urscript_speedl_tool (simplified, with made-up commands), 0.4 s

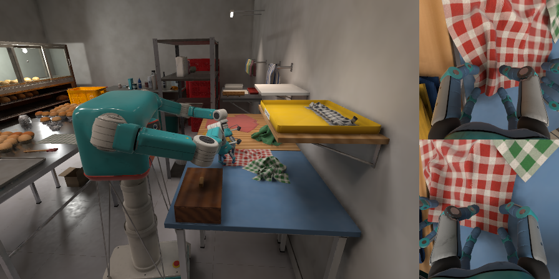R 95 542 1042, 33 90 28, -70 43 -57, 50, tips 0 -31 123, 32 0 123, 0 32 123, -31 0 123. L 110 542 1177, 25 92 -32, 58 -40 -71, 50, tips 0 32 123, 31 0 123, 0 -32 124, -32 0 123. Base. Camera 567, -1 38 93, 100 2 0

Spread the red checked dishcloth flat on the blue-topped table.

right: speedl(in_tool([-0.001, 0.007, -0.004, 0.00, 0.00, 0.00]), a=5)
right: rq_move(149)
right: set_thumb([0.000, 0.000, 0.000])
right: set_index([0.000, 0.000, 0.000])
right: set_middle([0.000, -0.003, -0.002])
right: set_ring([0.000, 0.000, 0.000])
left: speedl(in_tool([-0.004, -0.002, -0.006, 0.01, 0.00, 0.00]), a=5)
left: rq_move(147)
left: set_thumb([0.000, 0.000, 0.000])
left: set_index([0.000, 0.000, 0.000])
left: set_middle([0.000, 0.000, 0.000])
left: set_ring([0.000, 0.000, 0.000])
set_base([-0.004, 0.000, 0.001])
